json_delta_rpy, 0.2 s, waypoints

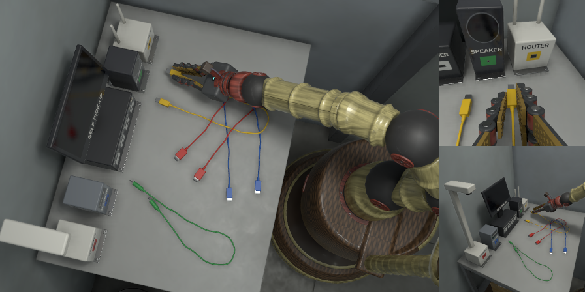R 652 -117 60, 80 -9 -60, -7 -100 7, 14. Camera 393 317 1491, 6 -19 -98, -94 -33 0

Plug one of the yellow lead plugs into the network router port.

{"arm": {"position": {"x": 8.2, "y": -18.2, "z": 28.2}, "rotation": {"roll": -0.2, "pitch": -3.4, "yaw": 3.0}, "grip": 0.00}}
